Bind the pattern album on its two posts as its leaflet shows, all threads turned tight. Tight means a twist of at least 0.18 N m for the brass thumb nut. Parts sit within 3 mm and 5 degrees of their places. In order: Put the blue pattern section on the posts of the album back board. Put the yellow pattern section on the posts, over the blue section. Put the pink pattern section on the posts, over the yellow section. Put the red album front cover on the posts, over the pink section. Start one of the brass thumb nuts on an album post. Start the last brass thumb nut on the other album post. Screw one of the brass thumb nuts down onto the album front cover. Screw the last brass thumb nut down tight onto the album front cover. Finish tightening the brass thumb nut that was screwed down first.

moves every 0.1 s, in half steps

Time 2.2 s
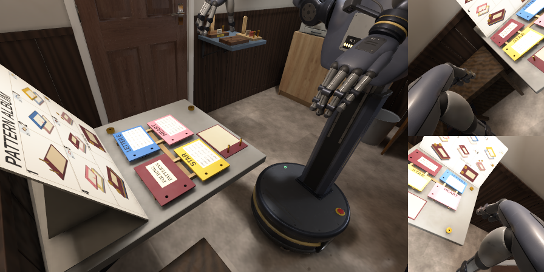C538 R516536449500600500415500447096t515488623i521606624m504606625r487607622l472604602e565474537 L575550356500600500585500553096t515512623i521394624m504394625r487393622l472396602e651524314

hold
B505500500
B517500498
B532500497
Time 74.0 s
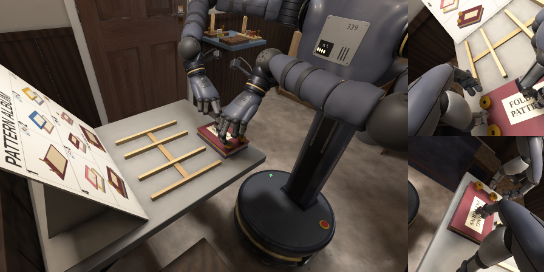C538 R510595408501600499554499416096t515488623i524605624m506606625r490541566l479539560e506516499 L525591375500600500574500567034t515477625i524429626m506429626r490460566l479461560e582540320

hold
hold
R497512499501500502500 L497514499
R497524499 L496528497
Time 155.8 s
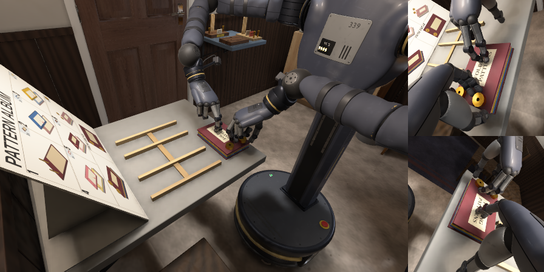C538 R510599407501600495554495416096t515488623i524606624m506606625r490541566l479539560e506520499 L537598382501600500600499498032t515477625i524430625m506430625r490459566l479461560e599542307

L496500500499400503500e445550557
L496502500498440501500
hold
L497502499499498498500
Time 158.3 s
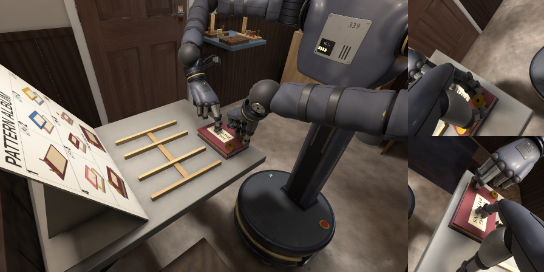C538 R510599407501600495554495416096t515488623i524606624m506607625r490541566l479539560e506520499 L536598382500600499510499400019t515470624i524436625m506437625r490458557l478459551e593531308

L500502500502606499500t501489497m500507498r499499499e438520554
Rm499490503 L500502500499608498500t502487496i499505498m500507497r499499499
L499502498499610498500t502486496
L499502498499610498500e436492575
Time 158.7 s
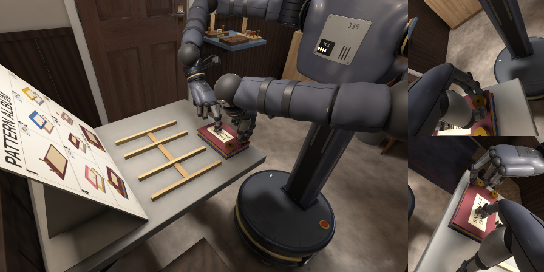C538 R510599407501600495554495416096t515488623i524606624m506607625r490541566l479539560e506520499 L536598382500600500435500424018t515471624i523437625m506438625r490457556l478459551e579534321

L499502498500610500500
L499500498498600501500
L499500498497560499500
hold
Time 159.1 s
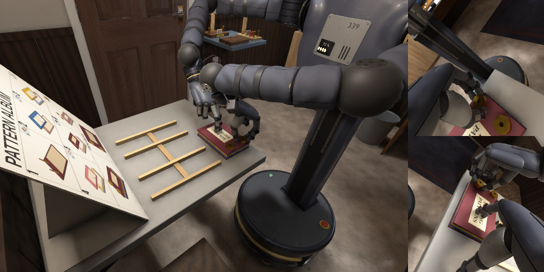C538 R510599408501600495554495416096t515488623i524606624m506607625r490541566l479539560e506520499 L536598382500600501402500478018t516471624i523437625m506438624r490457556l478459551e570533334

hold
Rm498489503 L499502498500500500500
hold
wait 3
Rm499489503 Lt499492498i500502500m500502499
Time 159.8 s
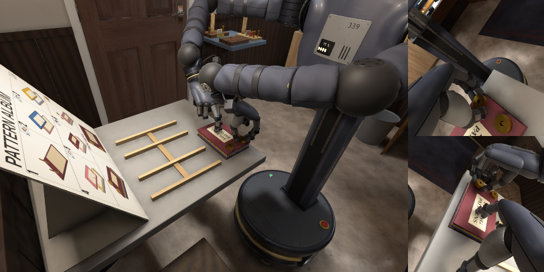C538 R510599407501600495554495416096t515488623i524606624m506607625r490541566l479539560e506520499 L536598382501600501402501481018t516471624i523437625m506438624r490457556l478459551e570533334

L499500498498492501500t500499500i500501500m500501500
L499500498498452501500t500501500i500499500m500499500
L498502496498412501500t500502500i500497500m500497500e542508439
L499504494498392501500t500503500i500496500m500496500
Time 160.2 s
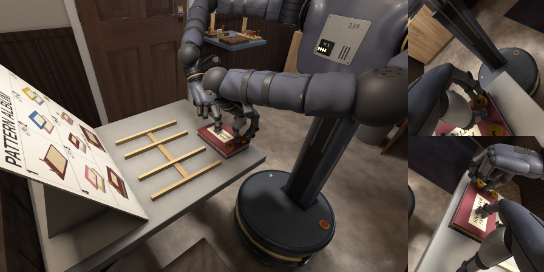C538 R510599408501600495554495416096t515488623i524606624m506607625r490541566l479539560e506520499 L537598382500600500419500441024t515474625i524435625m506436625r490457556l478459551e574534328

L497502495500388500500t501503499i500495500m500494500r500501502l500501502e565506422
L496502497500388500500m500495500r500501504l500501503
L496502497500388500500t500501500e573490429
L497502499501392502500t499500500i500498500r500501506l501501505
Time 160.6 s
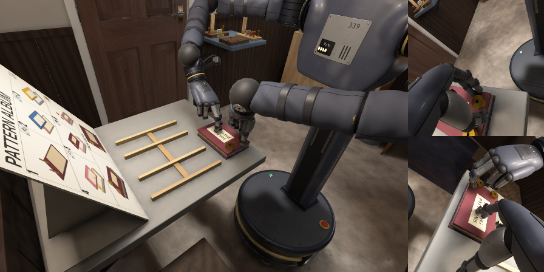C538 R510599407501600495554495416096t515488623i524606624m506606625r490541566l479539560e506520499 L537598382501600499489499401031t516477624i524431625m506431625r490459560l478460554e588534312

L496500497499398503500m500499500e554462453
L496500500501416502500m500499501r500500504l500500503e531434469
L496500500501438502500r500500502l500500502e506424490
L497502499500450500500r500500502e496428502
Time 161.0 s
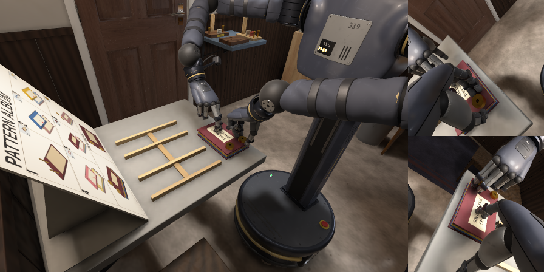C538 R510599407501600495554495416096t515488623i524606624m506606625r490541566l479539560e506520499 L537598382500600499540499409032t515477624i524430625m506430625r490459564l478460558e595522306

Rm500490503 L497502499500454500500
L499500498500454500500l501500501
L499500498502452499500
L497502499502450499500
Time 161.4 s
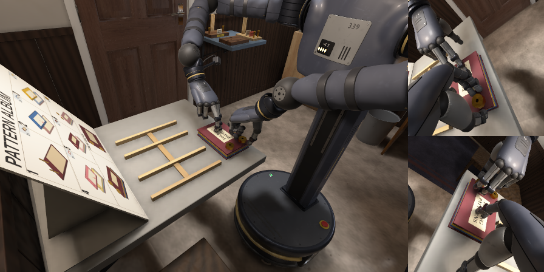C538 R510599407501600495554495416096t515488623i524606624m506607625r490541566l479539560e506520499 L537598382500600499569499428032t515477624i524430625m506430626r490459566l479461559e595514306

L496502500500448500500
L495502498500446500500
L495502498500428500500e496558505
L495502498500404500500
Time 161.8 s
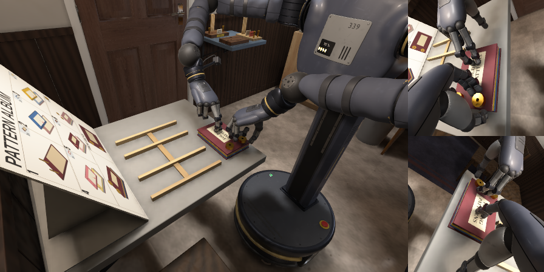C538 R510599407501600495554495416096t515488623i524606624m506606625r490541566l479539560e506520499 L537598382501600500594499465032t515477624i524430625m506430626r490459566l479461559e596525305

L496500500499392503500e452560542
L496502500498388501500
L496502500500388500500e431550574
L498502501499392498500
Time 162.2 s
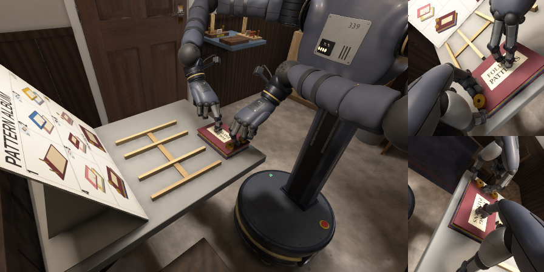C538 R510599407501600495554495416096t515488623i524606624m506607625r490541566l479539560e506520499 L536598382499600501584500554032t515477624i524430625m506430626r490459566l479461559e585538316

L500502500497428499500
L500504500497470499500
L497504499499494498500
L497502499
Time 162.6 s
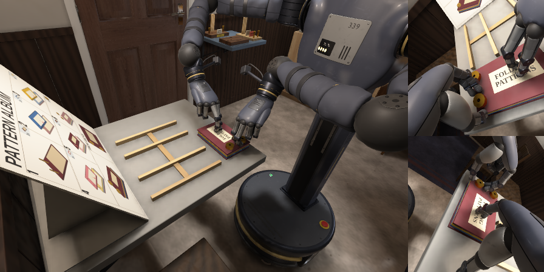C538 R510599407501600495554495416096t515488623i524606624m506606625r490541566l479539560e506520499 L537598382499600500570500572032t515477624i524430625m506430626r490459566l479461559e580543324

Lt500498500i500501500m500503499
Lt500490500i500509500m500506499
L496502497i500510501m500505500
L496502497t500496500i500504500m500504500
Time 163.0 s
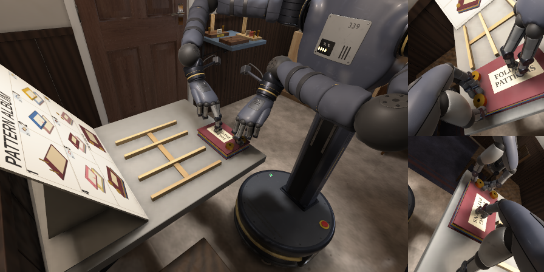C538 R510599407501600495554495416096t515488623i524606624m506607625r490541566l479539560e506520499 L537598382500600500570500572021t515471625i524435626m506434625r490459566l479461559e580543324

Lt500502500i500498500m500504500
Lt500497499i499504499m500501500
L497502499500504500500t501488497i499509498m500503498r500500499l500500499
L496502500500540500500t501482495i499511497m500506497r500500497l500500497
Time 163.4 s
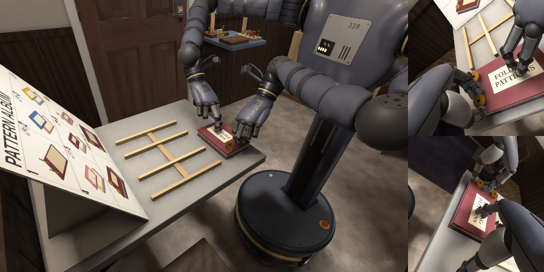C538 R510599407501600495554495416096t515488623i524606624m506607625r490541566l479539560e506520499 L536598382500600500571500571019t515471624i524436626m506436625r490459566l479461559e580543324

L496502497499582498500t501484495e539456442
Rm499489503 L496502497502604499500r500500497
L497502499502610499500t503483495r500500497l501499498e567446427
L497502499502610499500t503481494i498510497m499507497l501499498
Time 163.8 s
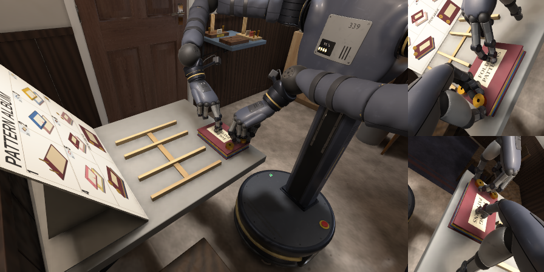C538 R510599407501600495554495416096t515488623i524606624m506606625r490541566l479539560e506520499 L536598382500600499600500497018t515469624i525437625m507437624r490459561l479460556e591533310

L497504499502610499500t503480493i498511497m499508497r500500497l501499498e546434459
L497502499502590499500t503479493i497512497l500500498
Re493496483 L498502501502566499500r500499497l500500498e500436500
L498502501502554499500t502481494l500500498e486430512
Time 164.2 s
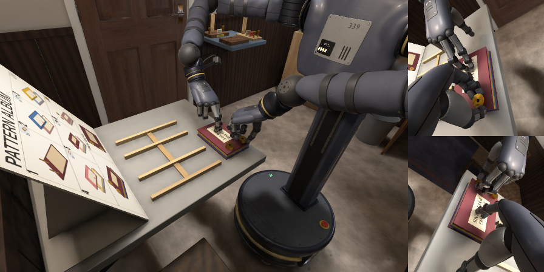C538 R510599407501600495554495416096t515488623i524606624m506606625r490541566l479539560e506520499 L537598382500600499580499440017t515469624i524437626m506437624r490459558l479459553e596519305

L498502501502550499500t502486496i499509497m500505498r500499498l500499498
Rm499490503 L497502499502548499500t502484495i499511497m500506498r500499498e478446523
L497502499500544500500t503481494i499511496m500507497l500499499e490490510
L496502500500540500500t502482495m500506498r500499499e506540490
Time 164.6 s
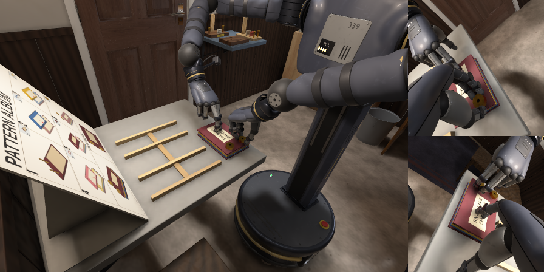C538 R510599408501600495554495416096t515488623i524606624m506607625r490541566l479539560e506520499 L536598382500600499555499417017t515470624i524438626m505437624r490458556l478458551e592509309

L498502501502540499500t502484495i498510497e515566481
L497502499502542499500t502481494e509572488
L498502501500544500500t502483494e506570494
L498502501500566500500t502481494e492588511
